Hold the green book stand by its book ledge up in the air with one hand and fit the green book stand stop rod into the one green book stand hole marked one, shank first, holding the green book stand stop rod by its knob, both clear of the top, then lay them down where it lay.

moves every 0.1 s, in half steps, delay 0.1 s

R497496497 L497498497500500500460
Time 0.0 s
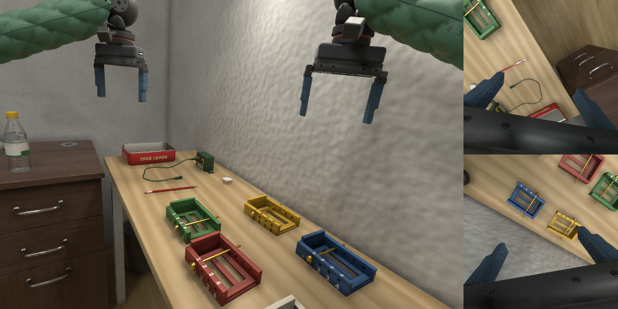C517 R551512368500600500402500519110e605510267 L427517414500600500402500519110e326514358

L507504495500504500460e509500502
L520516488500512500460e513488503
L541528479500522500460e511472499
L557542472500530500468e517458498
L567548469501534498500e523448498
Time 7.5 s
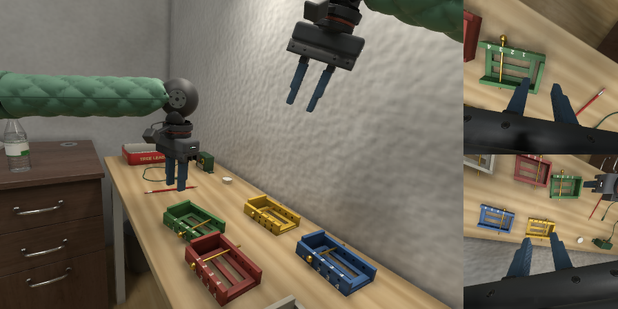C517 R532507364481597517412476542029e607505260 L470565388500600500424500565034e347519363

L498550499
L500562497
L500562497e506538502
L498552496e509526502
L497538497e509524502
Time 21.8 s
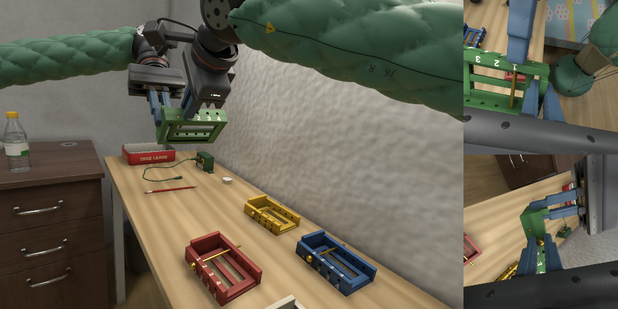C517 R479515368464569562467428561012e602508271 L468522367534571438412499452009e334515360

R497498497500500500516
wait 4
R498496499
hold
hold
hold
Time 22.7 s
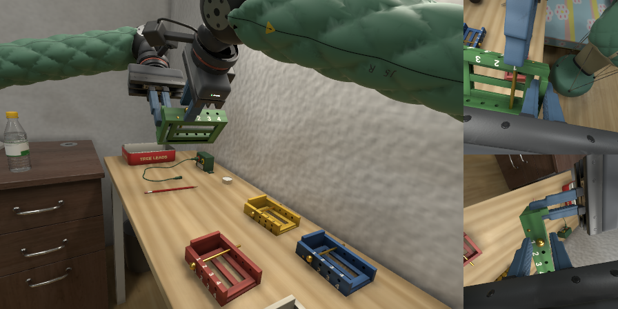C517 R479515368464569562468428561028e602508271 L468522367533571438412499452009e335514360

R503484487
R510470475
R520452460
R526442449 L498496499501500498500
R529438443e516482459 L499504502504506498500
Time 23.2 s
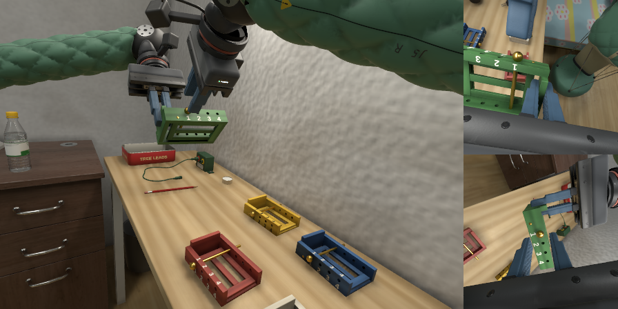C517 R482508362464569563468428561028e604507267 L468522367534571438412499452009e335514360

R527438445 L498512506508514496500
R529436446 L497522513514522496500
R526442449 L499528517517528496500
R520452460 L500532518518532497500
R512468473 L499532520521532497500e539508509
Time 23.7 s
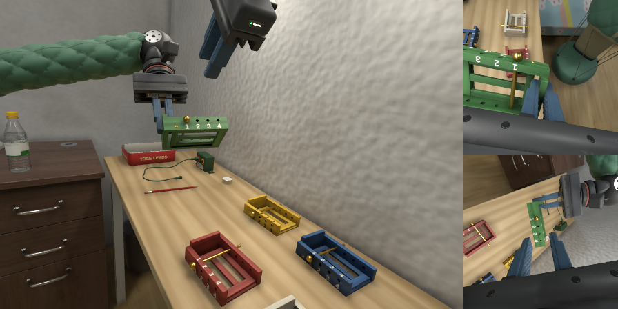C517 R491492348464569563468428561028e609502253 L468528371524577441405507471009e340517361

R503484487 L496532520521532497500e533504507
L498532519519532495500e533508507
L499530520519532495500e533512507
L499530520519532495500e533512507
L501530521519532495500e527508504
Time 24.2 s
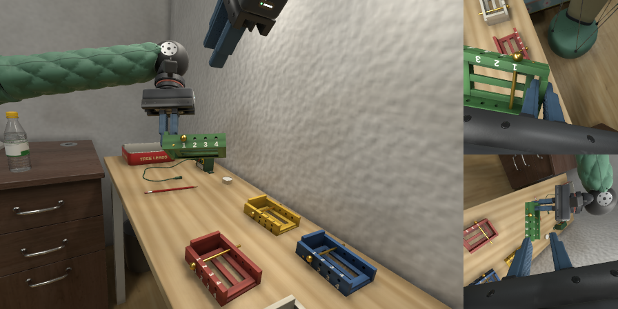C517 R491491346464570562468428561028e609502252 L468537376512585449401513499009e345517362

L501532521519532495500
L499530520519530495500
L499530520521532494500
L501530521521532494500e519494502
L502530523519532495500e514474499
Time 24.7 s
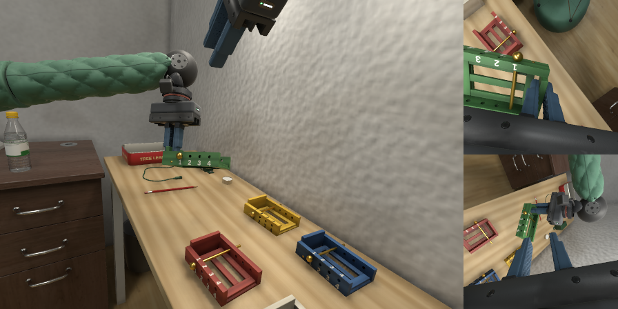C517 R491491346464569562468428561028e609501252 L469546382503593463406515530009e349518363

L502528523519532495500e516480500
L502532523519532495500
L501534521519530495500
L501538521519530495500
L501542521519532495500
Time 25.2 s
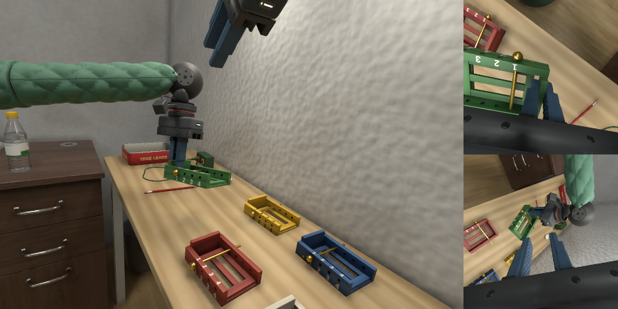C517 R491491346464569562468428561028e609501252 L470556389498598479419510557009e351515363

L502548523519532495500
L502564520519532495500e503528503
L502574517519530495500
L501580511514524496500
L499576504510514498500
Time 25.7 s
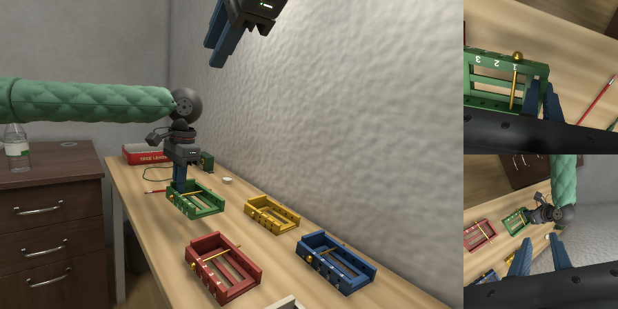C517 R491491346464569562468428561028e609502252 L471572394498600497439501579009e350521363

L497556500505508497500
L498534499
L498516499501502498500
L498508499
L498502499e512500502
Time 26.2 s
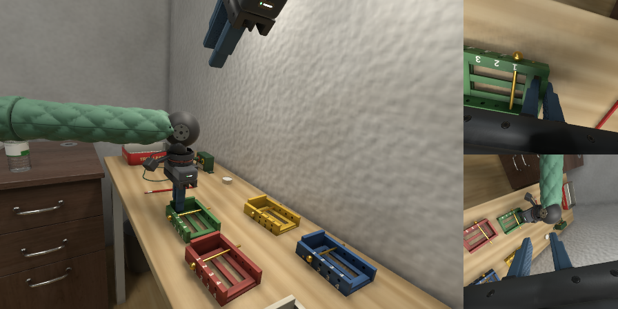C517 R491491346464569562468428561028e609502252 L471584395499600501443499582009e349528363

Le512500502
hold
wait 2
L498498499502500501522
hold
hold
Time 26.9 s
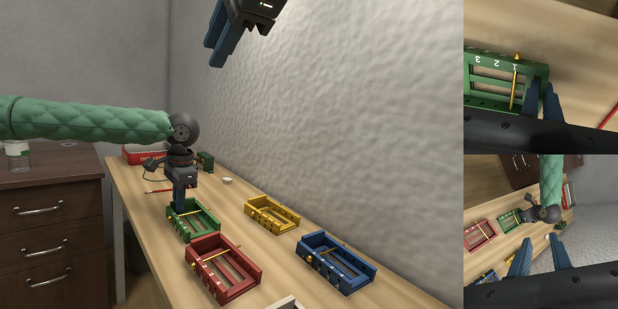C517 R491491346464569562468428561028e609502253 L471585395499600500443500582009e349527363

L497498497500500500500
L497494497
L498480499
L498462499
L498440499
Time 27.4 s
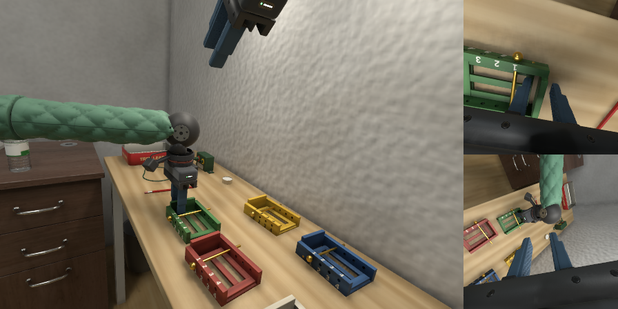C517 R491491346464569562468428561028e609502252 L471584395499600500443500582031e349527363

L497426497
L500418497
L498416499e514460499
L498418499
L498420499
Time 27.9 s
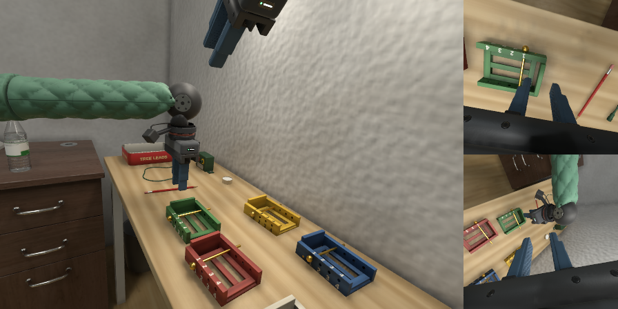C517 R491491346464569562468428561028e609502252 L471566395499600500443499582031e349518363

L498440496
L497460497
L498482499
L498492499
hold
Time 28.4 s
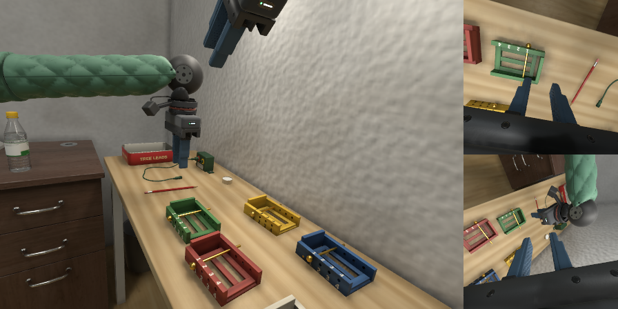C517 R491491346464569562468428561028e609502253 L471552395499600500443499582031e350512362

hold
hold
hold
hold
hold
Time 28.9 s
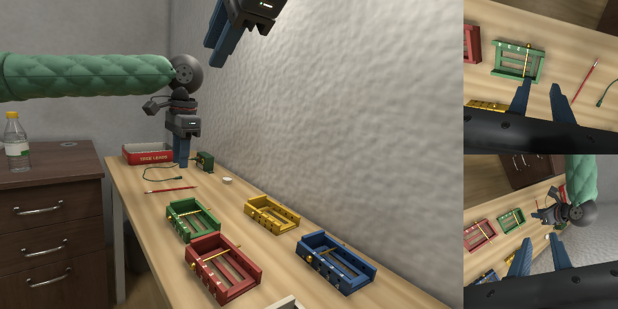C517 R491491346464569562468428561028e609502253 L471552394499600500443499582031e350512362

hold
hold
hold
hold
hold
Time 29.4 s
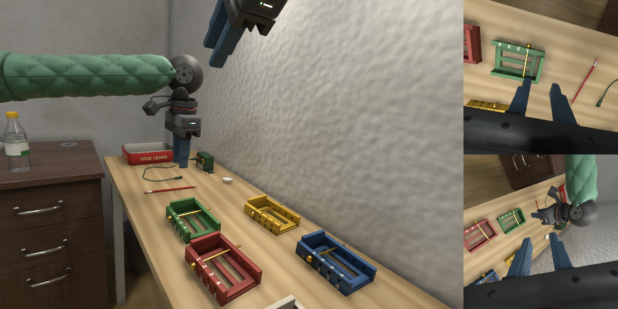C517 R491491346464569562468428561028e609502253 L471552394499600500443499582031e350512362

done
